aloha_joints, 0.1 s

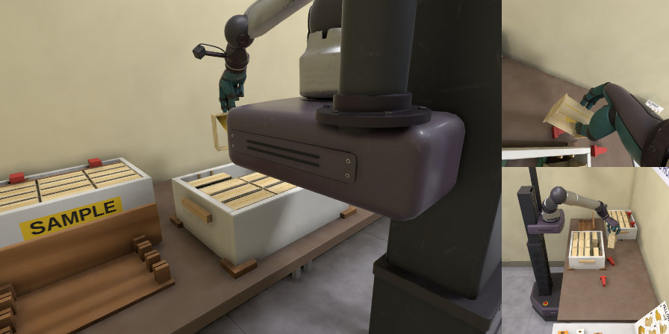R joints 67 56 73 116 71 -50 -97, 540 -116 1043, 3 -5 -100, 94 -35 4, 35, tips 15 22 124, 24 71 125, 6 72 125, -10 43 56, -22 42 51. Torso joints 796. Base. Camera -186 383 1145, 75 -59 -31, -63 -78 -5
[1.172, 0.974, 1.272, 2.024, 1.235, -0.870, -1.687, 0.36, 0.015, 0.022, 0.124, 0.024, 0.071, 0.125, 0.006, 0.072, 0.125, -0.010, 0.043, 0.056, -0.022, 0.042, 0.051, 0.796, 0.000, 0.000, 0.000]

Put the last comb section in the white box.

[1.362, 0.917, 1.365, 2.258, 1.207, -0.719, -1.818, 0.21, 0.016, 0.033, 0.122, 0.023, 0.066, 0.124, 0.006, 0.067, 0.124, -0.010, 0.042, 0.056, -0.021, 0.041, 0.052, 0.796, 0.000, 0.000, 0.000]
